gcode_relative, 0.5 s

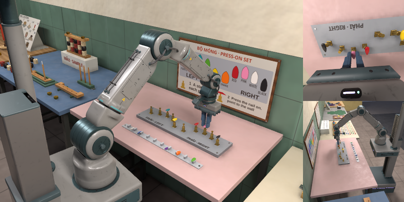R 629 -6 889, 0 0 -100, -13 99 0, 13. Base. Camera -279 -731 1581, 56 69 -45, 78 -63 1

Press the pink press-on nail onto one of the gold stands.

G91 G1 X0.1 Y0.1 Z-3.8 A0.0 B0.0 C0.5 S38.3
